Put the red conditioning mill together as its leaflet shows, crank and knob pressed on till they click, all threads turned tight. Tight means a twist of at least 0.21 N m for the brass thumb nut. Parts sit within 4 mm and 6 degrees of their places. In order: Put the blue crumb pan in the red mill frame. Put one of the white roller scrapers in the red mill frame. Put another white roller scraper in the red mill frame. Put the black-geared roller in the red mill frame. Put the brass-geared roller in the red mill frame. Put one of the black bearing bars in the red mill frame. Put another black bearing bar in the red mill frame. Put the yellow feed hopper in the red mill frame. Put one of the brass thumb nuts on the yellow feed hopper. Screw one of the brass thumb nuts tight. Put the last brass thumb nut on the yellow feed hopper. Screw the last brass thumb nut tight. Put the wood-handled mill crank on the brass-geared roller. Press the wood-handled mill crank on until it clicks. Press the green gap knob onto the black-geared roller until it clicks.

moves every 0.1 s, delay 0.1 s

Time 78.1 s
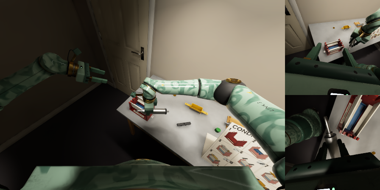C550 R508634327500600500501500600034e575564305 L451586352577556531537500407070e375561271 E500550

B533564436
B533563436
B533563437
B533562438
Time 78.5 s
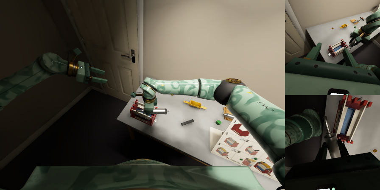C550 R508634327500600500501500600034e575564305 L451586352577556531537500407070e375561271 E500550

B531560439
B530558442
B528556445
B527553447
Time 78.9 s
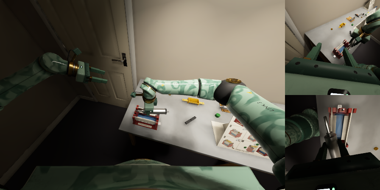C551 R508634327500600500501500600034e576564305 L451586352577556530537500407070e375561271 E500550

B525549451
B523545455
B520540460
B517536464
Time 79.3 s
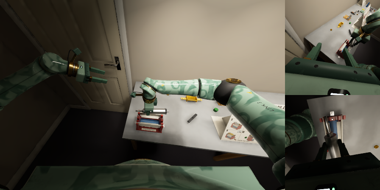C551 R508634326500600500501500600034e576564304 L451586352577556530537500407070e375561270 E500550

B515531469
B512526475
B509520481
R501498499 B507514486
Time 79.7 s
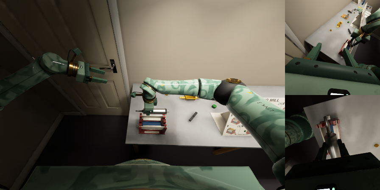C551 R508634326500600500501500600034e576564304 L451586352577556530537500407070e375561270 E500550

B504508492
hold
hold
hold
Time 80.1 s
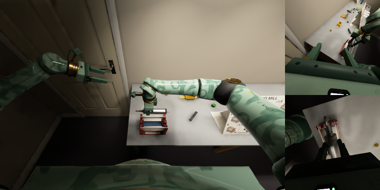C551 R508634327500600500501500600034e575564304 L451586352577556531537500407070e375561271 E500550

hold
hold
R499504499 L502506497500501500460
R499510499 L506515493500503499500
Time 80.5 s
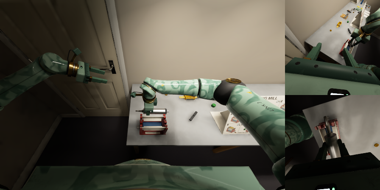C551 R508635327500600500501500600034e575564304 L451587352577556530537500407056e375561270 E500550

R498519498 L512530487500505499500
R497524499501499499500 L515543482501507498500
R498522498 L519552477501509498500
R498514499 L520557475500510497500
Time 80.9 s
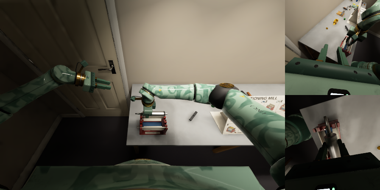C551 R507644326500600500500500600034e572569303 L457604345581554523527500404030e377569269 E500550

R499506499 L521558475500511497500
L521559475501510498500
L521559475501510498500
L520559474501510498500
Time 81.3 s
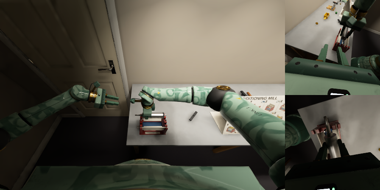C551 R506646326500600500500500600034e572570303 L466629334586550510512499401030e384582268 E500550

L522557476500510498500
L523551480500508498500
L524537487500505499500
L522521494
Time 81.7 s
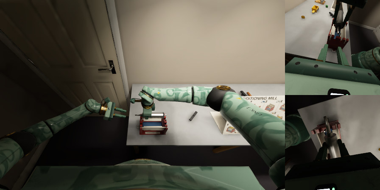C551 R506646326500600500500500600034e572570303 L475649326589546500501500400030e395593268 E500550

L514509498
hold
L500499500
hold
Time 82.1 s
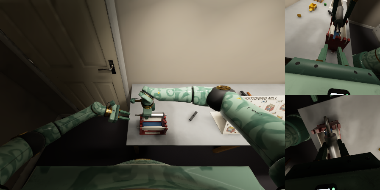C551 R506646326500600500500500600034e572570303 L479652326588547500501500400030e397594269 E500550

hold
R501500500
R501502500
R502507499500500500500
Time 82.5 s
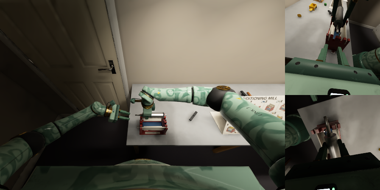C551 R507647326500600500500500600034e572571302 L479652326588547500501500400030e397594269 E500550

R502510499
R503513500
R503513500
R503513499
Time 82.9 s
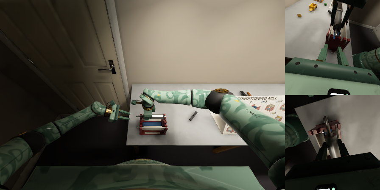C551 R508653326500600500500500600034e571574301 L479652326588547500501500400030e397594269 E500550

R502511500 L501500499500500501496
R501509500 L504499499500500502500
R501507499500500500500 L507499499501500503500
R501504499500500502500 L510498499501501504500
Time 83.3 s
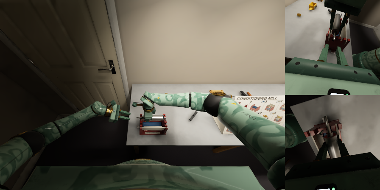C551 R508657327499600500500500600034e571577300 L481652326587549501501500400026e397594270 E500550

R501502499501500503500 L513498499500501506500
R500500500501500504500 L515498499500501507500
R500499500500500505500 L517498498500501508500
R500498500500500506500 L517498498500500507500
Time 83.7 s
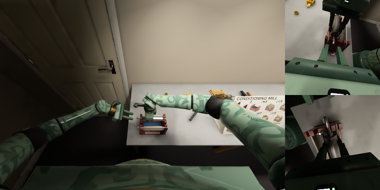C551 R508658327493600501500499600034e574578298 L487651325582557499499500400026e399592274 E500550

R501499499500500506500 L515500498501500506500
R500499499500500506500 L513503498
R500499499500500505500 L511505499500500502500
R500498500500500503500 L510506499
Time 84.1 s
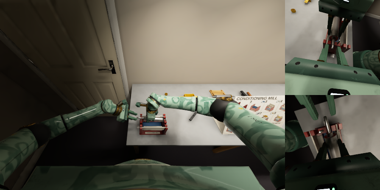C551 R508659326483599501500499600034e578580296 L492652325578562500499501400026e402592277 E500550

R500498500500500502500 L508506499
L505505499
L504502500
L502501500
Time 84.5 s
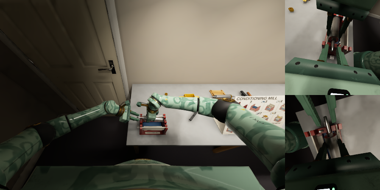C551 R508658327482598501500499600034e579580296 L495654325578562499499500400026e404593277 E500550

hold
hold
L500499499500500500474
hold
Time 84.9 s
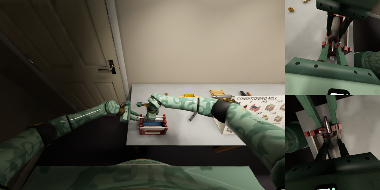C551 R508658327482598501500499600034e579580296 L495654325578562499499500400025e404593277 E500550

hold
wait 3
R500500499500500501510
R500500499500500501508
hold
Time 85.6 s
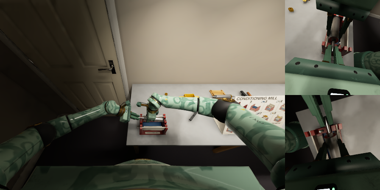C551 R508659327481598500500500600045e579580296 L495654325578563500499500400010e404593277 E500550

L500499500
R500498500
R501495500 L500500500500500499500
R502490500 L499502500500500498500
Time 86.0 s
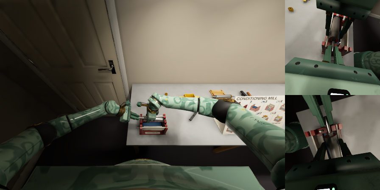C551 R508658327481598500500499600042e580580296 L495655325578562499499500400010e405593277 E500550

R502484499 L499505499500500497500
R502479500 L499507499500500496500
R502478500 L499508500501500495500
R502481500 L499512500500500495500
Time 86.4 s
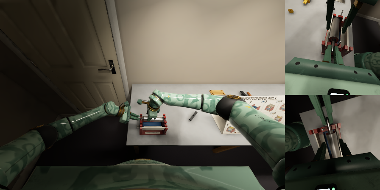C550 R509650327481598501500499600042e583576298 L495656325583556499498501400010e406596276 E500550

R501487500 L499515499500500497500
R501493501 L499517499500499498500
L500516499499500498500
L500515499499500498500
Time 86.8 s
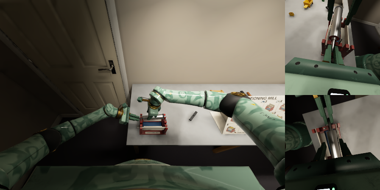C550 R509646327481598501500499600042e584574298 L495659325587549499499501400010e409599273 E500550

L500514499500500499500
L499512499
L498511499500500501500
hold
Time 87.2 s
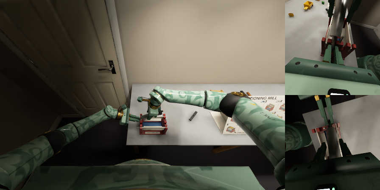C550 R509646327481598501500499600042e584574298 L495661326589545499498501400010e412601273 E500550

hold
hold
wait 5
R499500502
hold
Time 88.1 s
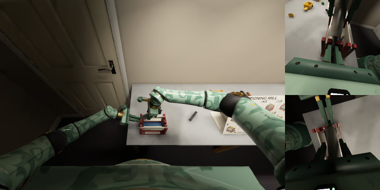C550 R509646327481598501500499600042e584574298 L495662326589545499499501400010e412601273 E500550

hold
hold
R499500500500500500507
hold
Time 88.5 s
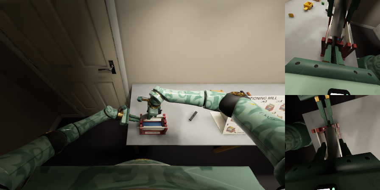C550 R509646327481598501500499600047e583574298 L495662326589545499499501400010e412601273 E500550

hold
hold
R500500501500500499500
R500501501500500498500
R499502501500500496500
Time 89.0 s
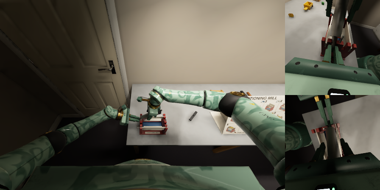C550 R509646327482598501500499600049e583574299 L495662326589545499499501400010e412601273 E500550

R498503500500500493500
R497504500500500490500
R497504501500500488500
R498504501500500488500
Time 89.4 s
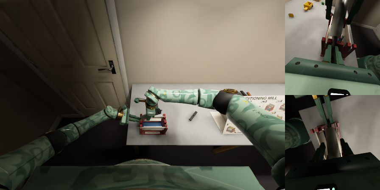C550 R508648327495600500500500600049e575572302 L495662326589545499499501400010e412601273 E500550

R498504501501501489500
R498503501501501491500
R498502501500500494500
R499501501500500496500
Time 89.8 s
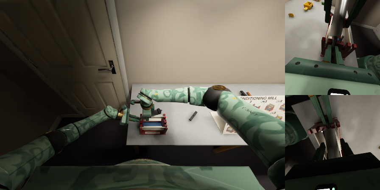C550 R508650327508600501501499600049e567570304 L495662326589545499499501400010e412601273 E500550

hold
R500500500500500500500
Re502504498
R500500500500500500460
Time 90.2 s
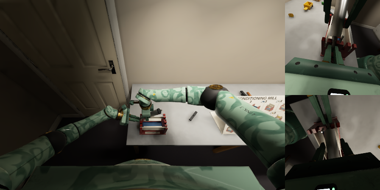C550 R507650327509600501501499600049e566571304 L495662326589545499498501400010e412601273 E500550

R500500500500500500460
R500500500500500500460
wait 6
L498505500
L498503500500500502500
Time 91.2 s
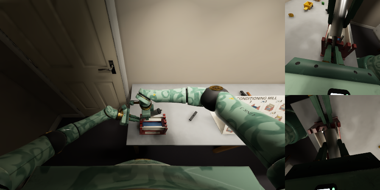C550 R508650327510600501500499600035e566571304 L495662326589545499499501400010e412601273 E500550

L499501500500500501500
L499500500500500500500
L500500501501500500516
hold
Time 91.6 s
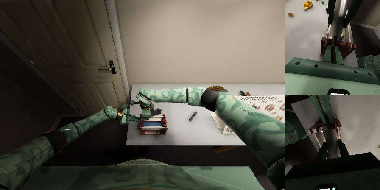C550 R508650327509600500500500600035e567571303 L495662325589545499499500400010e412601273 E500550

hold
L500499500
hold
hold
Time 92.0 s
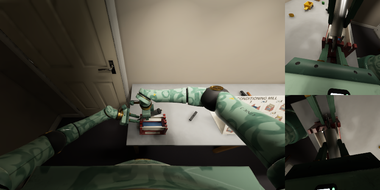C550 R508650327509600500500500600035e567571303 L495661326589546499499501400026e412601273 E500550

hold
hold
hold
L500501500
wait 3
R500500502501500501500 L498499500
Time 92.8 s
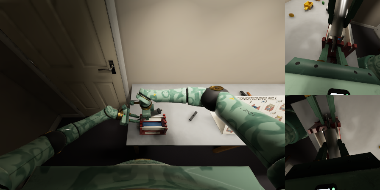C550 R508650327509600500500500600035e567571303 L495662326589546499499501400026e412601273 E500550

R501500502501500503500 L495497500
R502499502501501507500 L491494500
R503498501501501510500 L489490500499500502500
R504499501501501512500 L490486500499500505500
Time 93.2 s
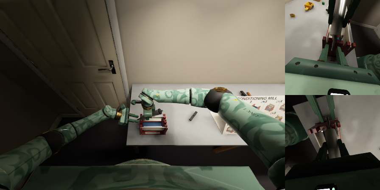C551 R509650327500600500500500600035e573573301 L492659326588547499499501400026e408599272 E500550

R504499501501501513500 L493483500500500507500
R503500499501501513500 L495480500500500509500
R502500499500500513500 L497479499499500510500
R502500500500500514500 L497480499499500510500
